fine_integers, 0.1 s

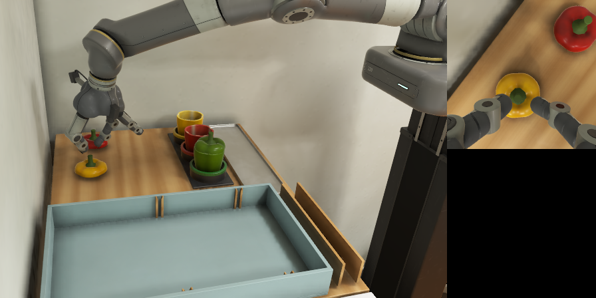R 821 -180 87, 17 -27 -95, -83 -55 1, 21, tips 0 -23 176, 30 124 157, 0 21 179, -30 125 157. Camera 835 862 596, -29 -84 -45, -95 29 7
82080,-17970,8738,25981,-13947,4192,2099,0,-2337,17597,3034,12422,15691,0,2092,17852,-3034,12456,15717

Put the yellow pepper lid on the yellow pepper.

82393,-18093,8331,26092,-13605,4606,2090,0,-2320,17593,3034,12431,15681,0,2103,17848,-3034,12409,15778
